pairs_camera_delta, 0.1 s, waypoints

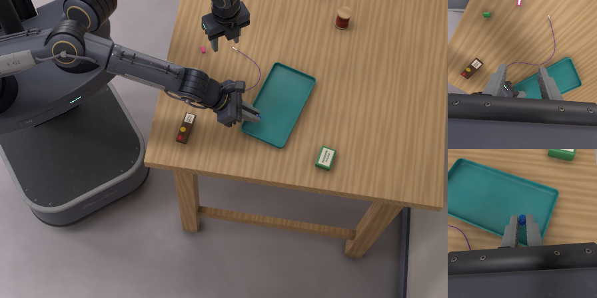R 83 -90 1767, 71 31 63, 0 90 -44, 11. L 4 -276 1696, -1 39 92, 90 -40 18, 49. Camera 2438, 1 -39 -92

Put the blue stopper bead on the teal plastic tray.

R: position x=+0 y=+3 z=+6 rotation rx=+0.3 ry=-0.6 rz=-0.4 grip=-11 | L: position x=+0 y=+0 z=+0 rotation rx=-0.1 ry=+0.1 rz=+0.1
